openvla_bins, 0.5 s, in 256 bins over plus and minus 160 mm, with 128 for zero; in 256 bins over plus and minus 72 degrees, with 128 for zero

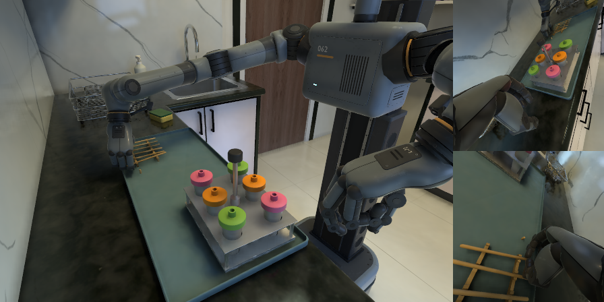R -298 46 791, -9 78 62, 19 63 -75, 0, tips 17 38 107, 24 53 109, 6 44 73, -13 41 65. L 186 101 370, 2 88 48, 99 4 -11, 30, tips 16 -23 124, 26 -70 124, 6 -70 124, -13 -40 66. Base. Camera 428, -2 -88 -48

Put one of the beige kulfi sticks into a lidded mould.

137 108 106 128 128 128 0 128 128 128 128 126 127 128 128 125 128 128 125 128 128 128 128 128 128 82 128 128 128 128 128 128 128 128 128 128 128 128 128 128 128
